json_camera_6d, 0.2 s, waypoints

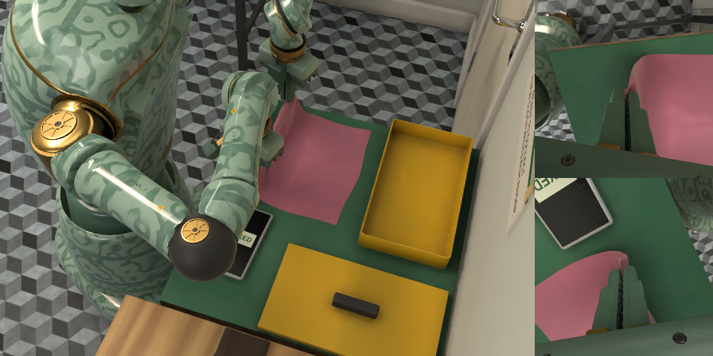R -28 -15 1198, 0 57 82, -79 -50 35, 2. L 42 -173 1306, 2 57 82, 79 50 -36, 2. Camera 1041, 0 -57 -82
{"right": {"position": [-0.028, -0.015, 1.198], "rotation": [-0.607, 0.650, -0.457, -0.795, -0.497, 0.348], "gripper": 0.002}, "left": {"position": [0.042, -0.173, 1.306], "rotation": [0.616, -0.655, 0.438, 0.787, 0.498, -0.363], "gripper": 0.002}}

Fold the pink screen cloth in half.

{"right": {"position": [0.010, -0.015, 1.173], "rotation": [-0.607, 0.649, -0.458, -0.794, -0.496, 0.351], "gripper": 0.003}, "left": {"position": [0.080, -0.172, 1.281], "rotation": [0.616, -0.654, 0.438, 0.787, 0.499, -0.363], "gripper": 0.003}}
